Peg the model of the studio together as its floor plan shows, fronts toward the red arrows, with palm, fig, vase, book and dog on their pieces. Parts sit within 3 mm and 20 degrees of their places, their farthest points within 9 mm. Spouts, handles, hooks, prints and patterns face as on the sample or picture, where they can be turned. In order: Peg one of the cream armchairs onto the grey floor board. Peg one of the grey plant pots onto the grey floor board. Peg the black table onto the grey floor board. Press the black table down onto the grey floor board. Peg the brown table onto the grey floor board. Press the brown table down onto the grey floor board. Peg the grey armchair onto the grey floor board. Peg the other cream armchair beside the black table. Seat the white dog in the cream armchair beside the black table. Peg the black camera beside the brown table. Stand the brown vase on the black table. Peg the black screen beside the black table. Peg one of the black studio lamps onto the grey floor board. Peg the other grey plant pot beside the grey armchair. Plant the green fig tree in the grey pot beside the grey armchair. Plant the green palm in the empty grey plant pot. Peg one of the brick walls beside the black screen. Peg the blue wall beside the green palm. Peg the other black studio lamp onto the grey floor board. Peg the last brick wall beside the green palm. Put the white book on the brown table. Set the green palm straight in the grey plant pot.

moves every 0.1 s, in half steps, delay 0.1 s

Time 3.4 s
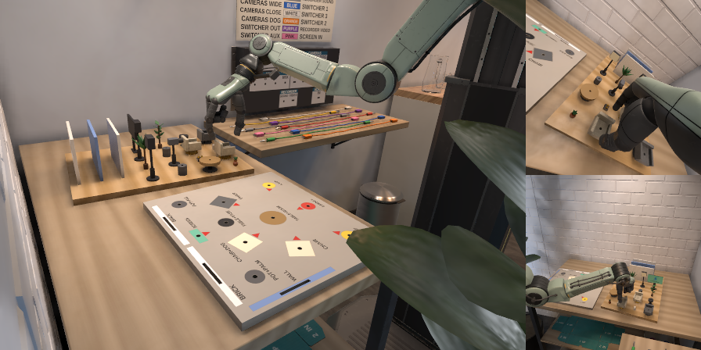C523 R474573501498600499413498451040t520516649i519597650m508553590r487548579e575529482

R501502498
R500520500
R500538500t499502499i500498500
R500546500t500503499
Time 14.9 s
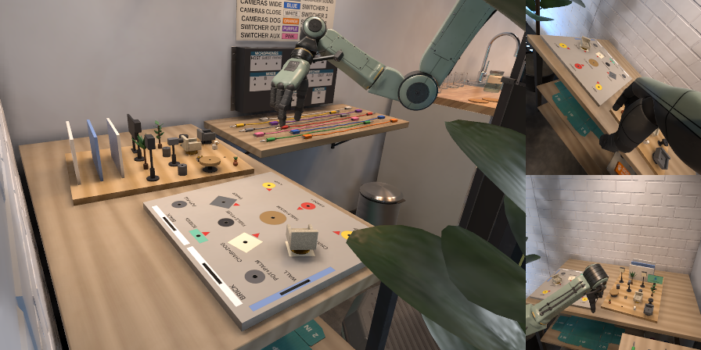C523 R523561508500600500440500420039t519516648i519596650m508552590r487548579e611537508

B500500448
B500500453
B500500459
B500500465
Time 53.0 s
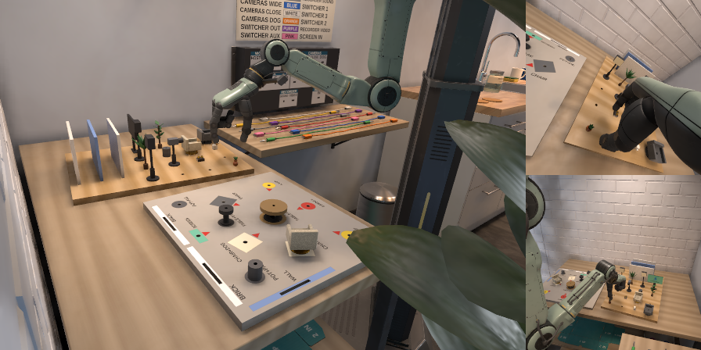C523 R477573495497600498408497462040t519516649i519596650m508553589r487548580e585543518

R449494591501490498500
R448494592503492499500
R450494592503494499500
R451494590502494501500
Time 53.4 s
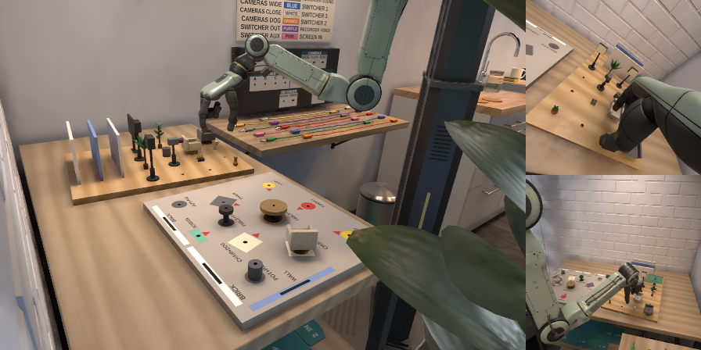C523 R465572515498600498411498455040t519516649i519596650m508553589r487548580e570542521

R454494582502494501500
R463496567503496499500
R475502548
R487516525502498501500
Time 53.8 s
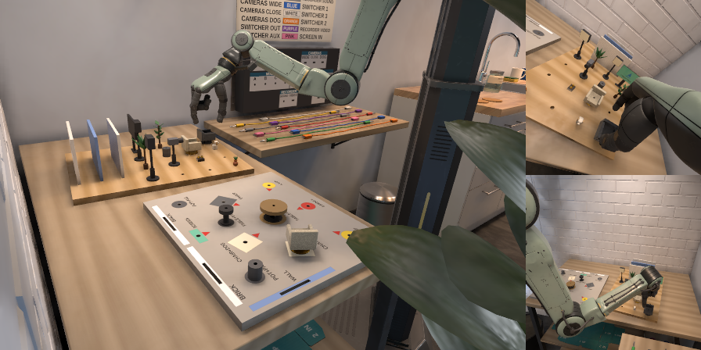C523 R456571531498600499412498452040t519516649i519596650m508553589r487548580e559540526

R495522509
R500516500
R500506500
hold
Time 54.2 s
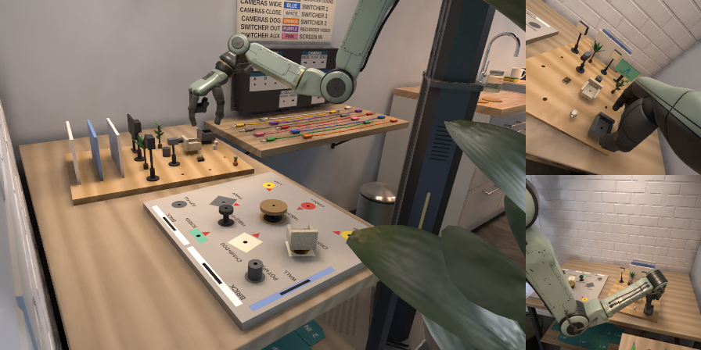C523 R455575534498600499413498451040t519516649i519596650m508553589r487548580e559540526

hold
hold
R501518498
R500536500t500502500i500498500
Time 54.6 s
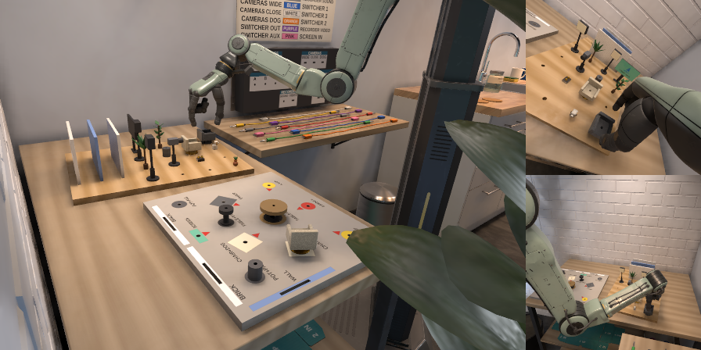C523 R455576534498600499413498451040t519516649i519596650m508553589r487548580e559540526

R500542500t500503500i500497500r500500499
R500536500t501508499i501492499m500500498r500500497
R500528500t500502500i500497500m499500500r500500499
R500520500t500501500i500498500r500500501
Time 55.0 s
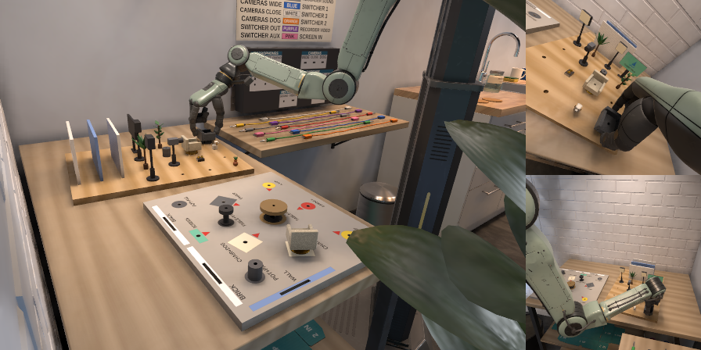C523 R455584534498600499413498451031t520521648i520590650m508553588r487548578e560540526

Rt500506499i500493499m500499500r500501500
Rt500501500i500499500m500500501r500500501
R500500500i500499500
Rt500502500i500497500m500500501
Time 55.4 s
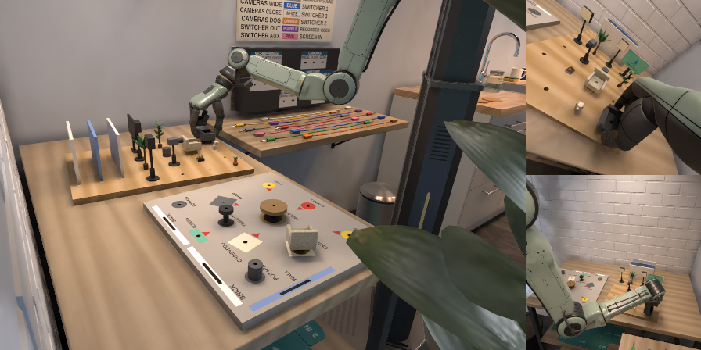C523 R455586534498600499413498451030t519522648i520590650m508552589r487548579e561540526

Rt501510499i501489498m500500497r500500497
Rt501517497i502483496m500500496
R500496500t501517497i502483497r500500496
R500480500t501518497i502483497m500500496r500500497
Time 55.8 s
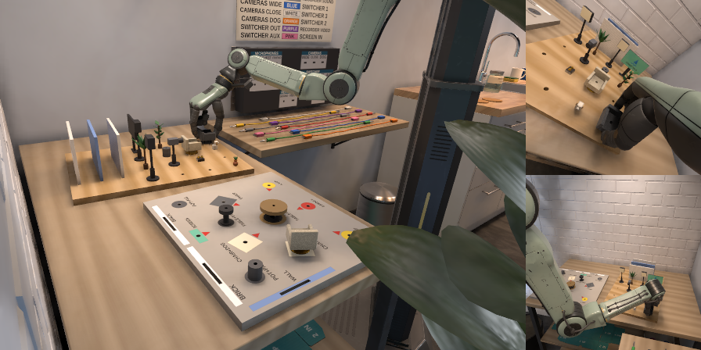C523 R455585534498600499413498451027t520524648i520586649m508553586r487549576e561540526

R501458498m500500496r500500497
R504440486500504500500m500500496r500500497
R507432469500508500500m500500496r500500497
R514444447500512500500m500500496r500501497
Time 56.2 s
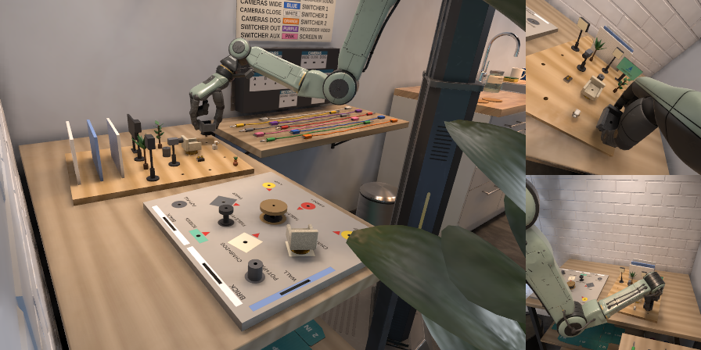C523 R456574530497600499411497454026t520524649i520586650m508553581r487549573e561540525

R519466427500516500500
R523488413498518499500m500501497r500501497
R524502404498520499500
R525508403500522500500
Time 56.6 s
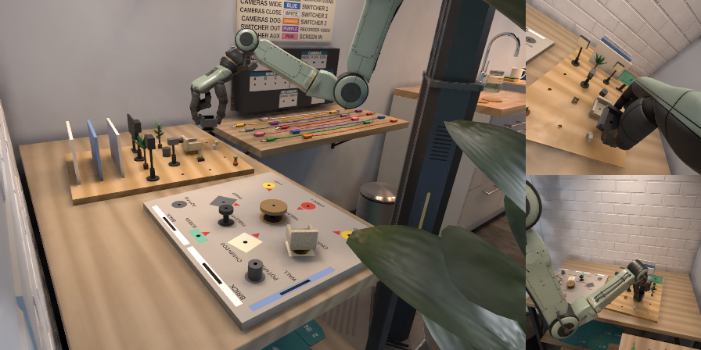C523 R461570512498600500406498467027t520524649i520586650m508553577r487550569e569542519

R525510403500524500500m500501499r500501498
R525510403500524500500
R525510403497526501500
R524508404497526501500
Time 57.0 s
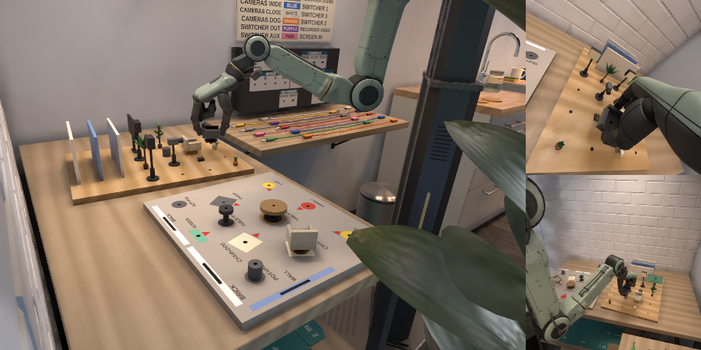C523 R466572491498600500401498485027t520524649i520586650m508554576r487551567e576543517

R525510407498524499500
R525510407498524499500
R524510404498526499500
R525508403498526499500
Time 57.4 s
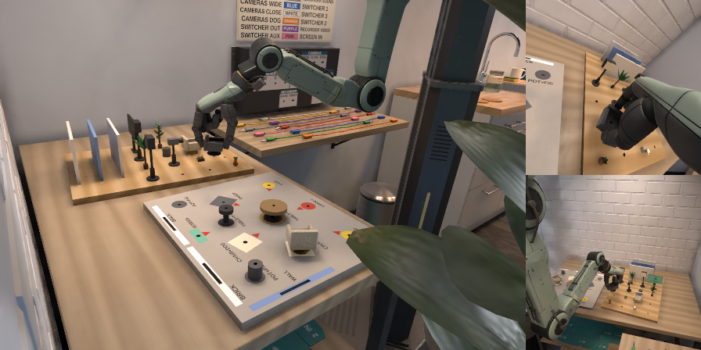C523 R472574470498600501400498504027t520524649i520586650m508554576r487551567e575543514

R525508403498524499500
R525510403498522499500
R525510403500522500500
R524508404500520500500
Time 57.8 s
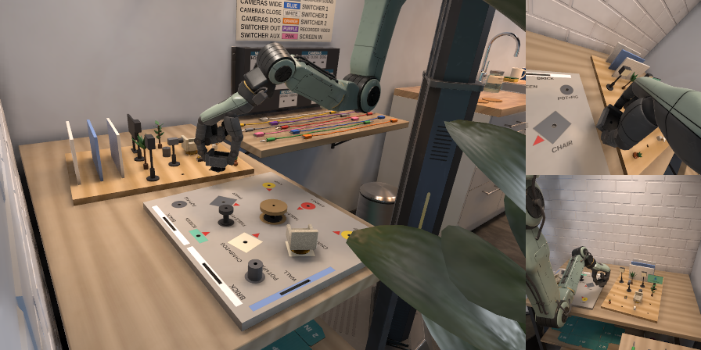C523 R477576449498600501403497522027t520524649i520586650m508554576r487551567e568541504

R522508408498518499500
R521508421498514499500
R516508440498510499500
R509516466
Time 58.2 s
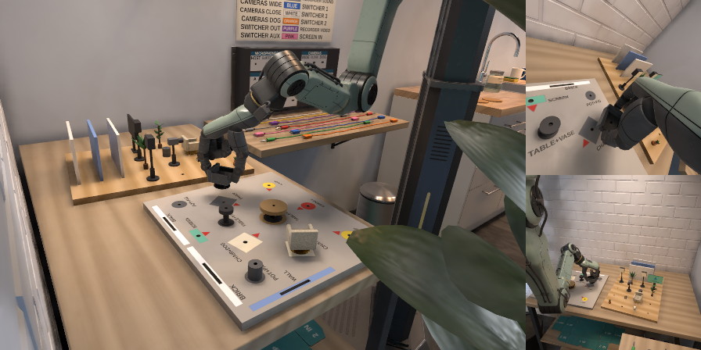C523 R482578431498600501406497533027t520524649i520586650m508554576r487551567e564538493

R503522488
R501518498
R500508500
R500502500500500500500
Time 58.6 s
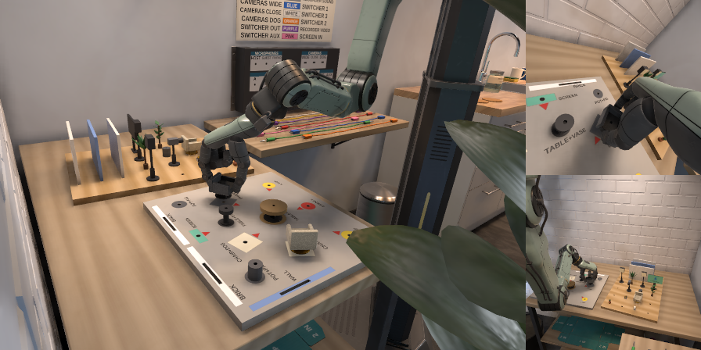C523 R482582429498600501406498534027t520524649i520586650m508554576r487551567e563538492

hold
hold
hold
R500502500
R500508500
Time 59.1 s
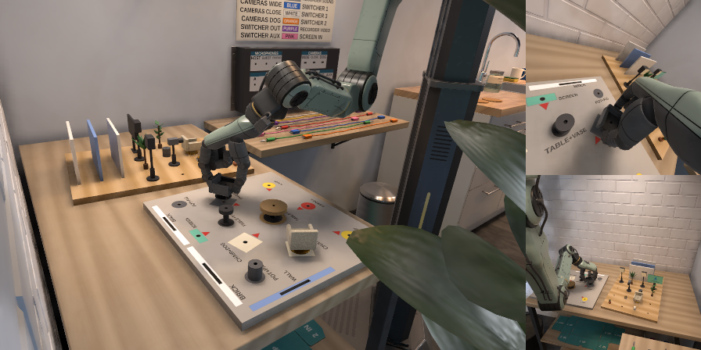C523 R482582429498600501406498534027t520524649i520586650m508554576r487551567e563538492

R500514500500498500500
R502516501
R502514501
R501516503
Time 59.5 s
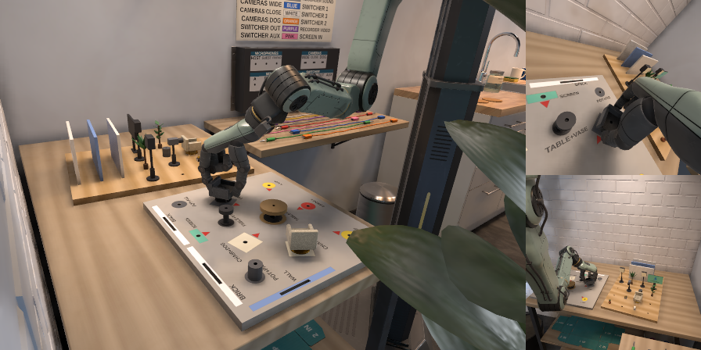C523 R482584429498600501406498533027t519524649i520586650m508554576r487551567e564538492

R499514502
R500512500
R500510500
R502510501
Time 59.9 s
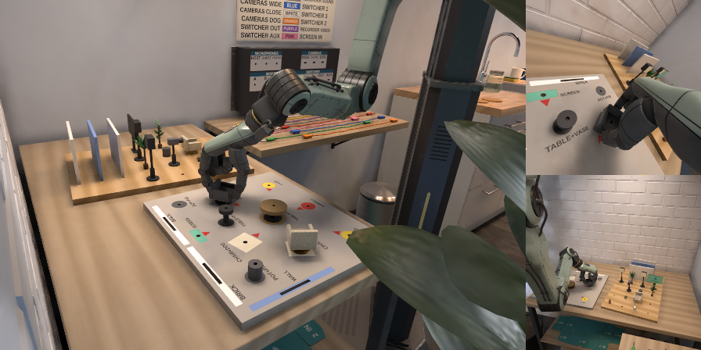C523 R482586429498600501406498533027t519524649i519586650m508554576r487551567e564538492

R502512501
R500514500
hold
hold
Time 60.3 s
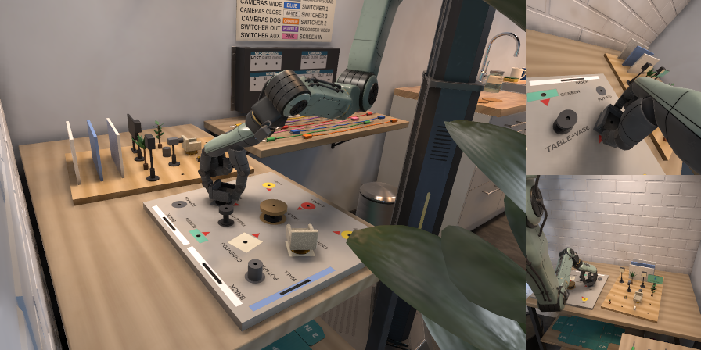C523 R482586429498600500406498533027t519524648i519586650m508554576r487551567e564538492

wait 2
R502510501t501510499i502491499r500501500
R502506501t500501500i500499500r500501500
R500504500t500499500i500501500r500499500
R500502500r500499500
R501500503t500499500
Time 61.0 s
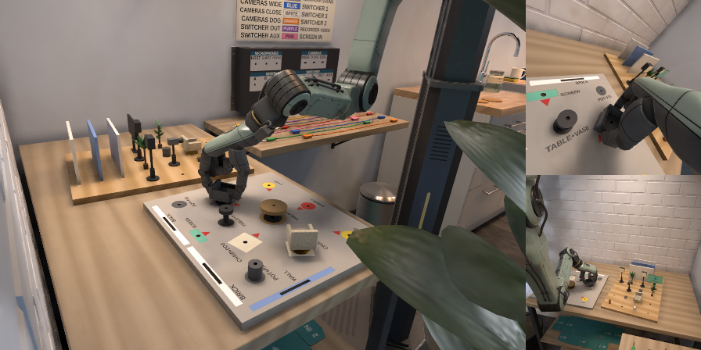C523 R482586429498600501406498533030t519523649i519588650m508554576r487551567e564538492

R501494503t500501500
R502476501t500497500i500503500
R499456502t500493500i500508500m500499504r500499504
R495442509500502500500t500492500i500509500m500500507r500499506
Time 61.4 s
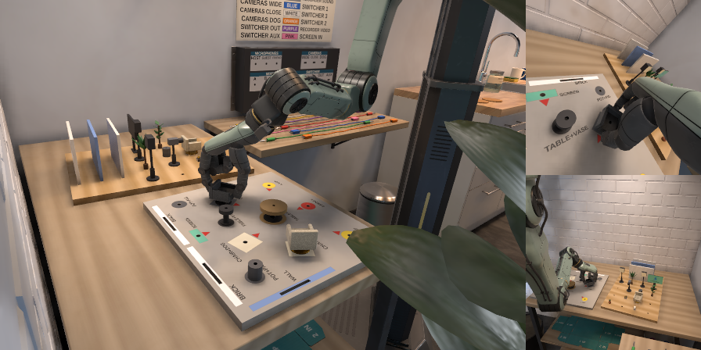C523 R482583429498600501406498533032t519521649i519590650m508554576r487550567e564538492

R491440523500506500500t501496500i500506500m500500507r500497508
R482456545500510500500i500501500m500500507r500499507
R470476568500514500500m500499506r500500506
R463488586501520498500m500499505
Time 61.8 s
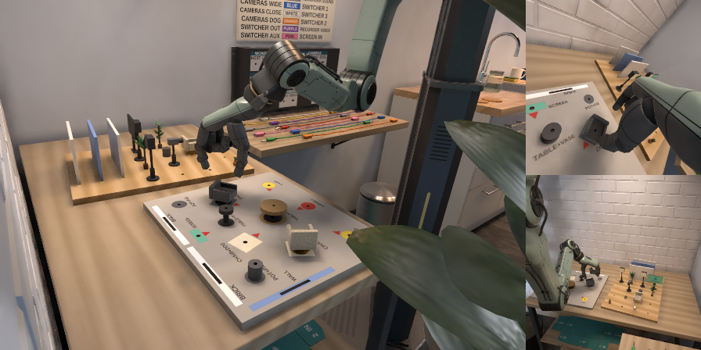C523 R479572437498600500408498538041t520516649i519597650m508554585r487548576e562538494

R459492592503524499500m500499503
R458492594502526501500r500500501
R460492595502528501500m500500501
R460494595502530501500
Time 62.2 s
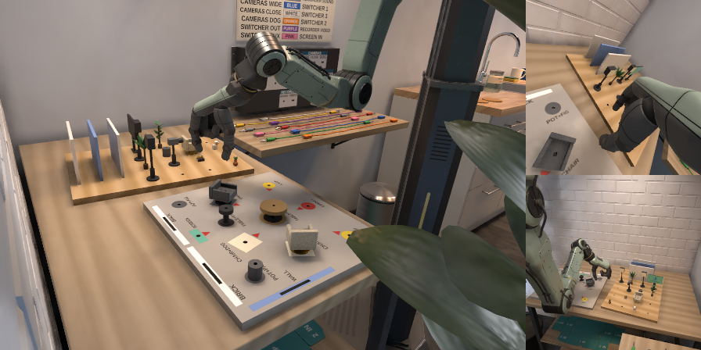C523 R470570457498600501416498554040t520516649i519596650m508552589r487549579e560539499

R459494597502530501500
R457492596502530501500
R458492594502530501500
R458492594502528501500
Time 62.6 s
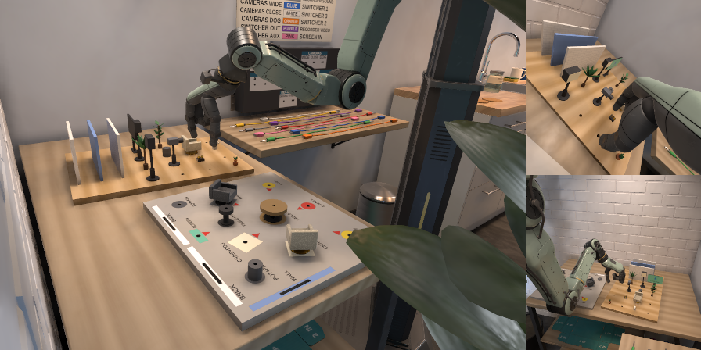C523 R461568478499600501430498572040t520516649i519596650m508553589r487549579e555538502

R460494595502526501500
R460492591502524501500
R463494586502520501500
R471504569502516501500
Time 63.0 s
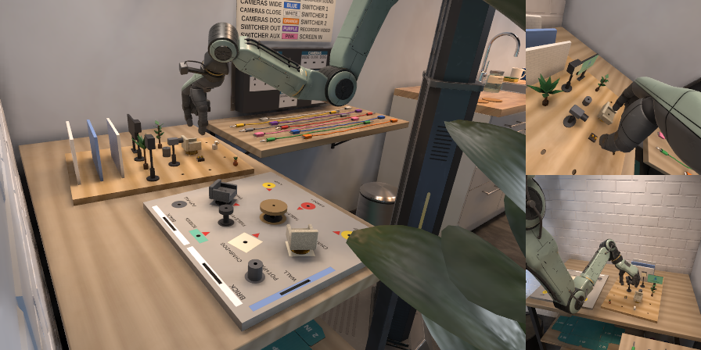C523 R452567498499600501445498584040t520516649i519596650m508553589r487549579e549536505

R478516550502512501500
R487526525
R496532507
R502522501
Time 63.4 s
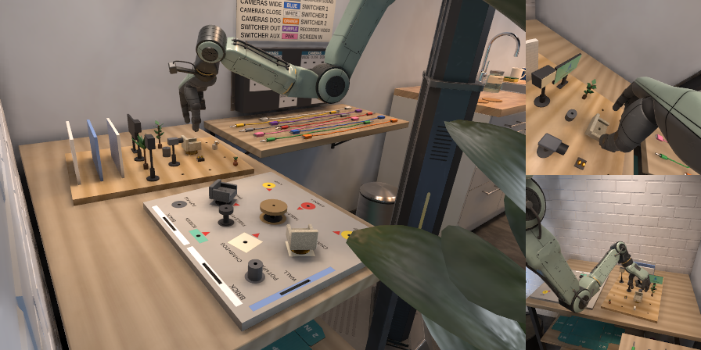C523 R448571508499600502451498587040t520516649i519596650m508553589r487549579e547536507

R500508500
R500502500
hold
R500500500
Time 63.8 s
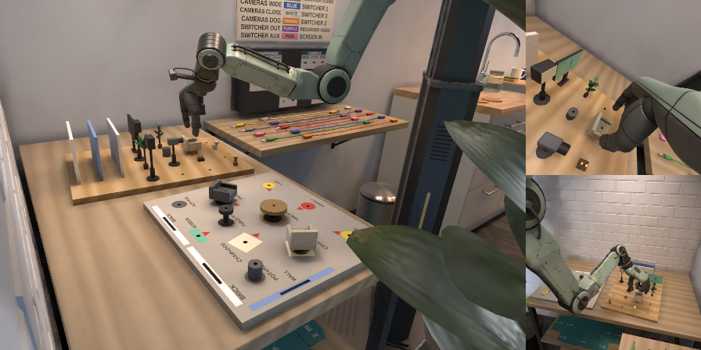C523 R448573508499600502451497587040t520516649i519596650m508553589r487549579e548536507

hold
R500502500
R500518500
R500534500t500502500i500498500
R500540500
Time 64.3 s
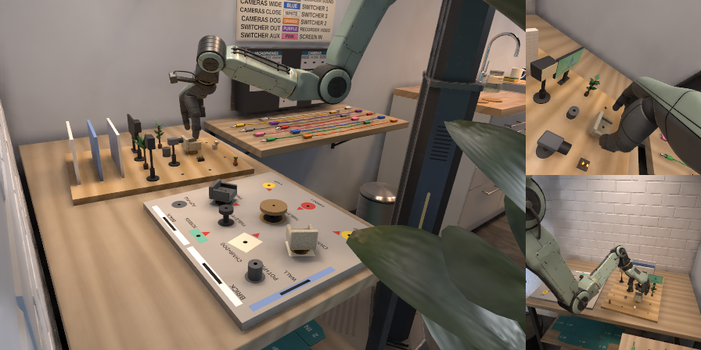C523 R448577508499600502451497587039t520516649i519596650m508553589r487549579e548536507

R501540498t500507500i501493500m500500498r500500498
R501530498t500502500i500498500m500499500r500500501
R502520501i500498500r500500501
Rt500507499i500493499m500500499r500500499
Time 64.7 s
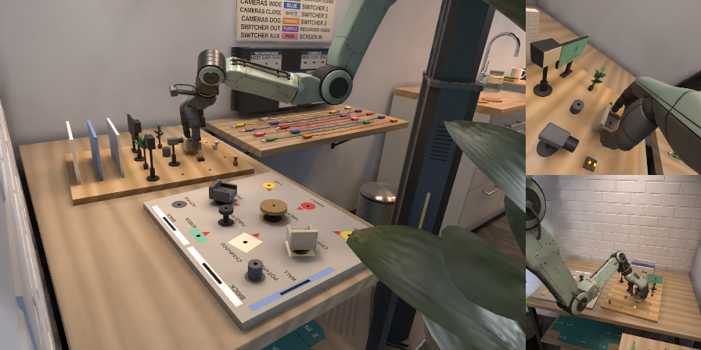C523 R448584508499600502451497587033t520520649i520592650m508552589r487549580e549537508

Rt500501500i500499500m500500501r500500501
R500500500t500502500i500497500r500499500
Rt500506499i500493499m500500499r500500499
Rt501514498i502485498m500500496r500500496
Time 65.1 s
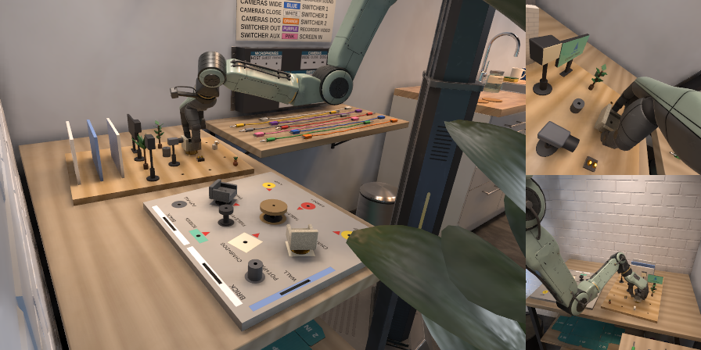C523 R448584508499600502451497587028t520523648i520588650m508552589r487548579e549537508

Rt501518497i502483497
Rm500500496r500500496
R500488500t501518497i502483497m500500496r500500497
R500468500m500500496r500500497
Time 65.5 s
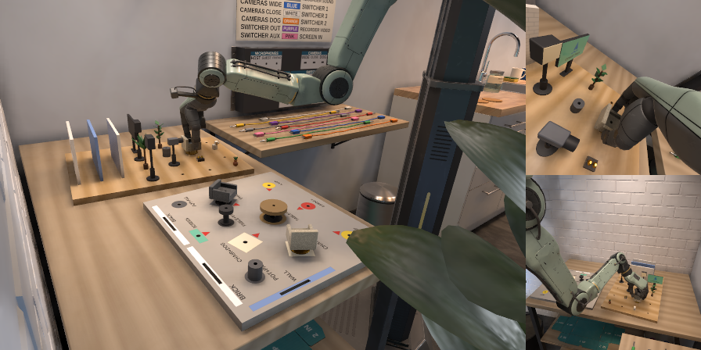C523 R448583508499600502451497587025t520525648i520586650m508552584r487548574e549537508

R503444492i502483496m500500496r500501497
R507426481500498500500m500500496r500501497
R515424465500496500500
R524436442500494500500m500501497r500501497
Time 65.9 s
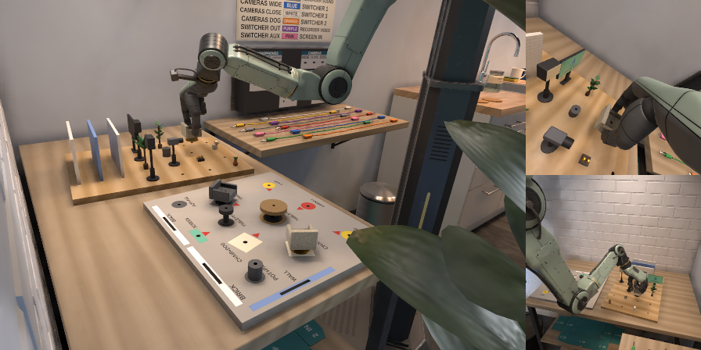C523 R450569504498600502450497587025t520525649i520586650m508552579r487549571e548536506

R530456425501494498500
R536478412501494498500
R537494405498492499500m500501498r500501498
R538502404498492499500
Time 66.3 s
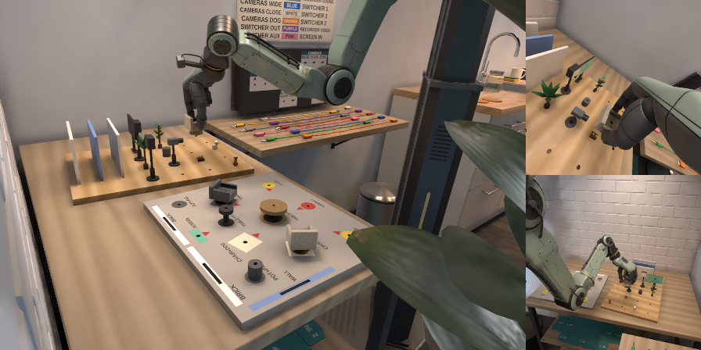C523 R459563483498600502445497584026t520525649i520586650m508554576r487551568e550536500

R540504405499492497500
R540504405499490497500
R539504407498490499500
R540504405497490501500
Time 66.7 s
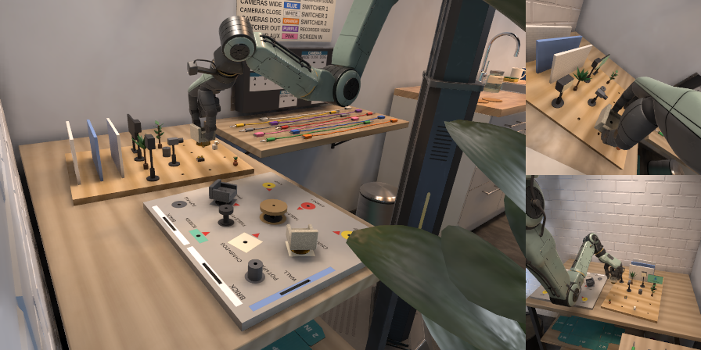C523 R467564465498600502440497580026t520525649i520586650m508554575r487551567e552535493

R540502405496488502500
R539502407496488502500
R539504407496488502500
R539504407497488501500
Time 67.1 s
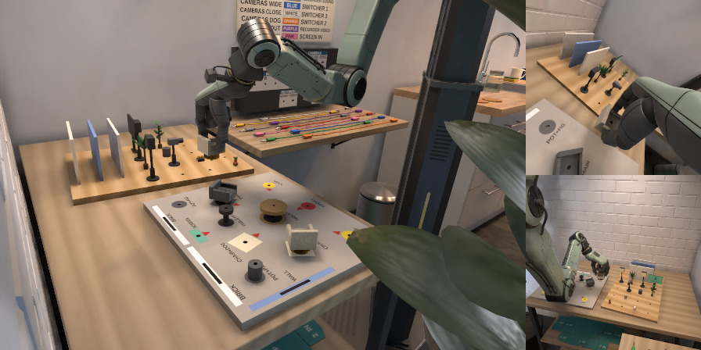C523 R475565444496600500433497575026t520525649i520586650m508554575r487551567e555534486

R539502407497488501500
R539502407498490499500
R537502405498492499500
R537502405499492497500
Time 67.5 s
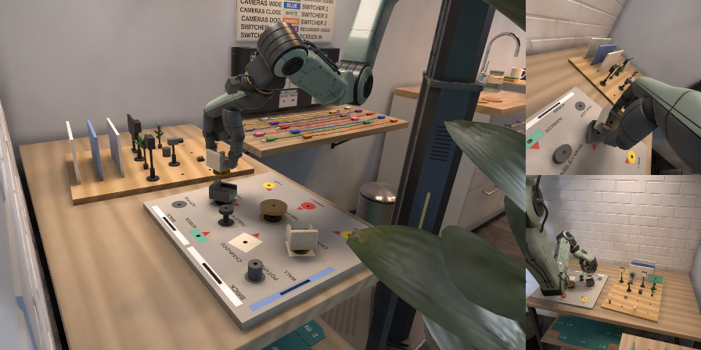C523 R484565423496600500428497569026t520525649i520586650m508554575r487551567e556530476

R539502407500494496500
R539502407502496497500
R538506408501496498500
R535514413499494497500
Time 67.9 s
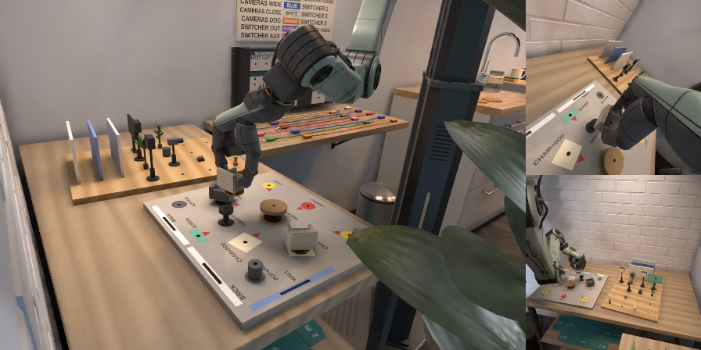C523 R493566402497600502426497567026t520525649i520586650m508554575r487551567e556521461

R529530431
R520550453498496499500
R511556474
R504548490
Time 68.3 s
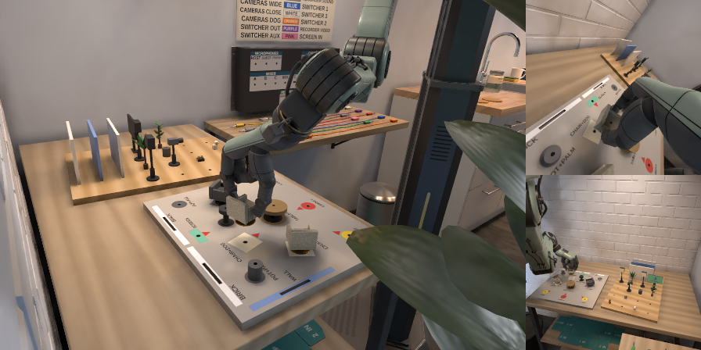C523 R497576391498600502424497565026t520525649i520586650m508554575r487551567e556515453

R500532500
R499514502
hold
R502500501
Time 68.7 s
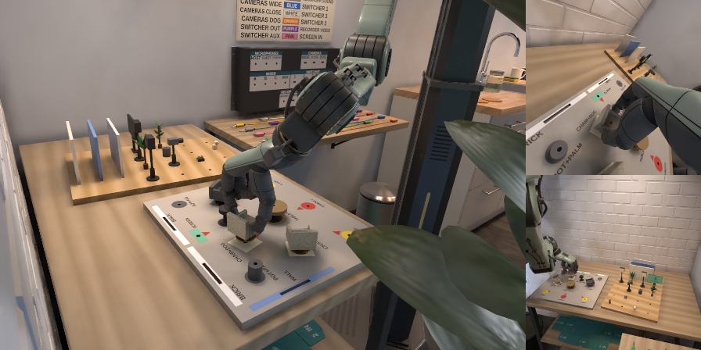C523 R497580390498600501424498565026t520525649i520586650m508554575r487551567e556515453

hold
hold
hold
R499502502499498502500
R501504503496496502500
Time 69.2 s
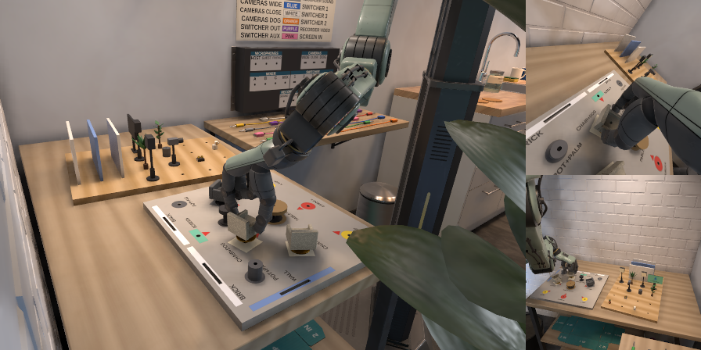C523 R498580390498600501423498564026t520525649i520586650m508554575r487551567e557515453

R502504504495496504500
R501502503494496506500
R502508501494496506500
R500512500
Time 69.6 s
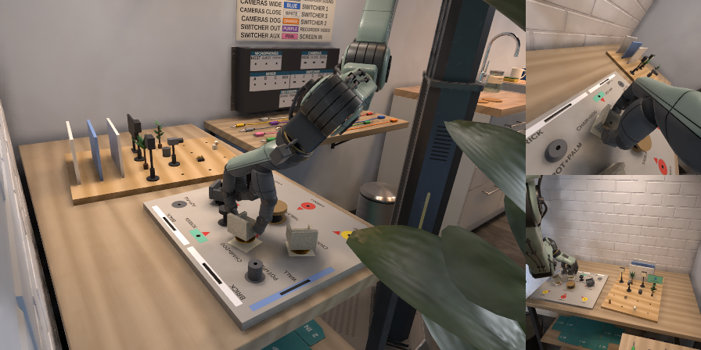C523 R498582391495600497421498562026t520525649i520586650m508554575r487551567e559519457

R500514500
R500516500
R500516500
hold
